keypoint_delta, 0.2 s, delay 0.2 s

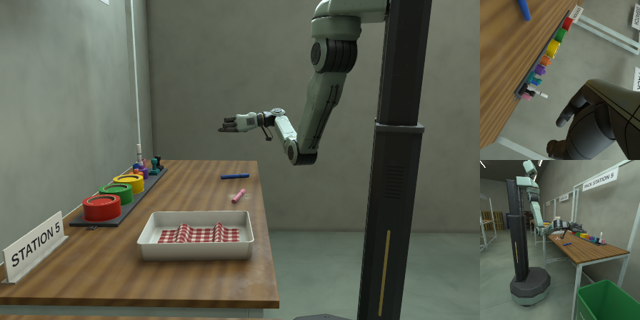R -75 216 1637, -85 21 48, -50 -5 -86, 14, tips 20 33 148, 20 80 150, 8 52 89, -13 48 80. Base. Camera 1246, 0 22 98, 100 -1 0

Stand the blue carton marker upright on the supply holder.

R499501501502500503497499495t500500500i500499500m500500501r500500500 B463500498
